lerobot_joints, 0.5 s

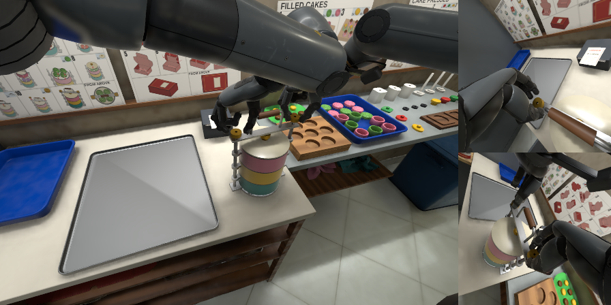R joints 104 95 -90 113 128 -56 -27, 541 -234 232, 2 1 -100, 51 86 2, 18, tips 17 29 123, 25 63 125, 6 64 125, -14 43 56. L joints 134 19 -103 85 119 -100 146, 507 -75 236, -1 1 -100, -36 -93 0, 31, tips 17 -23 123, 26 -71 124, 6 -71 124, -13 -40 67. Torso joints 572. Base. Head -7 43. Camera 132 -10 512, 72 -9 -69, -12 -99 0
{"right_j1.pos": 104.0, "right_j2.pos": 95.3, "right_j3.pos": -89.8, "right_j4.pos": 113.4, "right_j5.pos": 127.6, "right_j6.pos": -56.0, "right_j7.pos": -26.8, "right_grip.pos": 19, "right_thumb_x.pos": 16.7, "right_thumb_y.pos": 29.0, "right_thumb_z.pos": 123.3, "right_index_x.pos": 25.0, "right_index_y.pos": 63.0, "right_index_z.pos": 124.8, "right_middle_x.pos": 5.6, "right_middle_y.pos": 64.3, "right_middle_z.pos": 124.5, "right_ring_x.pos": -13.5, "right_ring_y.pos": 42.6, "right_ring_z.pos": 56.4, "left_j1.pos": 134.4, "left_j2.pos": 19.2, "left_j3.pos": -103.0, "left_j4.pos": 85.4, "left_j5.pos": 119.2, "left_j6.pos": -99.9, "left_j7.pos": 146.2, "left_grip.pos": 32, "left_thumb_x.pos": 16.8, "left_thumb_y.pos": -23.2, "left_thumb_z.pos": 123.4, "left_index_x.pos": 25.7, "left_index_y.pos": -70.8, "left_index_z.pos": 124.5, "left_middle_x.pos": 5.6, "left_middle_y.pos": -70.7, "left_middle_z.pos": 124.4, "left_ring_x.pos": -13.1, "left_ring_y.pos": -40.3, "left_ring_z.pos": 66.6, "t1.pos": 572.5, "forward.pos": 0.0, "left.pos": 0.0, "turn_left.pos": 0.0, "pan.pos": -7.0, "tilt.pos": 43.5}

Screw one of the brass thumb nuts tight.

{"right_j1.pos": 103.2, "right_j2.pos": 95.2, "right_j3.pos": -90.1, "right_j4.pos": 113.6, "right_j5.pos": 127.2, "right_j6.pos": -55.1, "right_j7.pos": -27.1, "right_grip.pos": 3, "right_thumb_x.pos": 18.7, "right_thumb_y.pos": 46.7, "right_thumb_z.pos": 118.1, "right_index_x.pos": 23.9, "right_index_y.pos": 54.9, "right_index_z.pos": 122.4, "right_middle_x.pos": 5.6, "right_middle_y.pos": 54.5, "right_middle_z.pos": 121.3, "right_ring_x.pos": -13.4, "right_ring_y.pos": 42.2, "right_ring_z.pos": 56.8, "left_j1.pos": 133.7, "left_j2.pos": 18.8, "left_j3.pos": -103.3, "left_j4.pos": 85.8, "left_j5.pos": 118.7, "left_j6.pos": -99.2, "left_j7.pos": 146.8, "left_grip.pos": 33, "left_thumb_x.pos": 16.8, "left_thumb_y.pos": -22.9, "left_thumb_z.pos": 123.5, "left_index_x.pos": 25.6, "left_index_y.pos": -71.0, "left_index_z.pos": 124.5, "left_middle_x.pos": 5.6, "left_middle_y.pos": -70.9, "left_middle_z.pos": 124.4, "left_ring_x.pos": -13.1, "left_ring_y.pos": -40.2, "left_ring_z.pos": 66.9, "t1.pos": 572.4, "forward.pos": 0.0, "left.pos": 0.0, "turn_left.pos": 0.0, "pan.pos": -7.0, "tilt.pos": 43.5}
